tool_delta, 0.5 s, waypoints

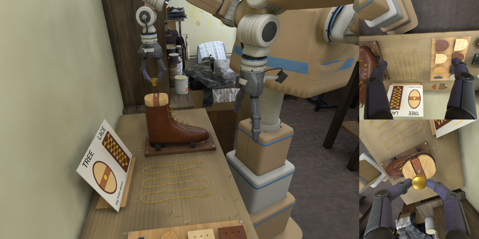R -121 291 821, 0 100 0, -94 0 35, 23, tips 0 -20 145, 0 19 146. L 167 307 490, 0 100 0, 8 1 -100, 126, tips 0 75 146, 0 -74 147. Base. Camera 642, -2 51 86, 100 5 0

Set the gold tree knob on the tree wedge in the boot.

R500500539500500501485t500528485i500456473 L500500500 B500500500
